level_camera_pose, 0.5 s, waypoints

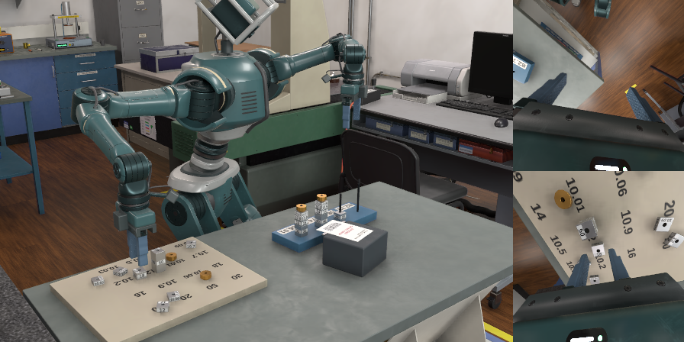R -272 608 1214, -1 100 0, 56 0 -83, 36. L 296 469 1877, 0 100 0, 41 0 91, 110. Base. Camera 678, 0 32 95, 100 1 0
R432652554499600500556500417036 L574617719500600500541500591110 B500500500

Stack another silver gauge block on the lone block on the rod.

R432661554499600500556500417036
